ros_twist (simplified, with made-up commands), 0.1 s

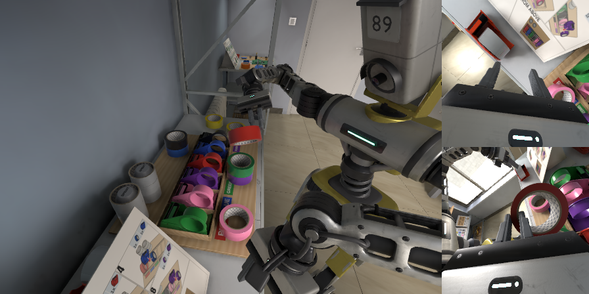R 288 -222 277, 40 79 -46, 72 -59 -38, 17. L 536 130 169, 37 -2 -93, -6 -100 0, 61. Base. Camera 654 217 605, -38 -71 -59, -88 47 1

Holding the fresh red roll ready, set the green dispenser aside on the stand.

right_twist: {linear: {x: 0.000, y: 0.000, z: 0.000}, angular: {x: 0.00, y: 0.00, z: 0.00}}
right_gripper: {position: 0.000}
left_twist: {linear: {x: 0.004, y: -0.004, z: 0.004}, angular: {x: 0.00, y: 0.00, z: 0.00}}
left_gripper: {position: 0.061}
cmd_vel: {linear: {x: 0.000, y: 0.000}, angular: {z: -0.41}}
